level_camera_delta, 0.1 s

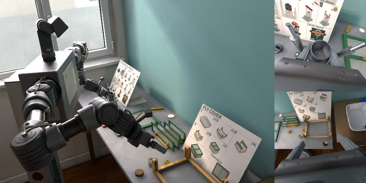R 16 619 875, 54 74 39, 58 0 -82, 110. L -266 887 1932, 71 61 34, 43 0 -90, 57. Base. Camera 1002, -3 41 91, 100 7 0

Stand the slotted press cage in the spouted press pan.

R500500500 L500500500500500500513 B500500500
